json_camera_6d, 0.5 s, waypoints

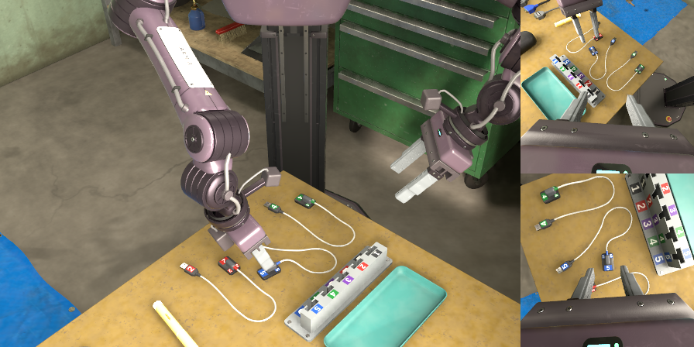R -4 138 1062, 34 59 73, 52 52 -67, 44. L 238 11 1029, -60 59 54, 7 -64 76, 66. Camera 845, -6 -77 -64
{"right": {"position": [-0.004, 0.138, 1.062], "rotation": [0.780, -0.612, 0.130, 0.523, 0.523, -0.673], "gripper": 0.044}, "left": {"position": [0.238, 0.011, 1.029], "rotation": [-0.799, -0.493, -0.346, 0.065, -0.642, 0.764], "gripper": 0.066}}

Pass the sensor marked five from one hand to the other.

{"right": {"position": [0.010, 0.167, 1.094], "rotation": [0.780, -0.612, 0.130, 0.523, 0.523, -0.673], "gripper": 0.044}, "left": {"position": [0.238, 0.011, 1.029], "rotation": [-0.799, -0.493, -0.346, 0.065, -0.642, 0.764], "gripper": 0.066}}
